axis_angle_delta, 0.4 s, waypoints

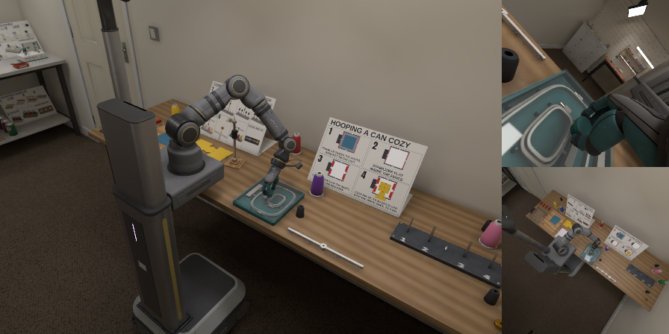R 263 -266 823, -8 3 -100, -100 3 8, 14, tips 13 23 103, 19 52 105, 3 47 105. Base. Camera -695 -904 1706, 66 51 -55, 62 -79 2

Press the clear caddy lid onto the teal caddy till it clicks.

position: -0.1 0.1 -1.0; gripper: 0.0; thumb: 0.2 2.3 -0.8; index: -0.2 -1.4 -0.5; middle: 0.1 -1.0 -0.5
base: 0.0 0.0 0.0
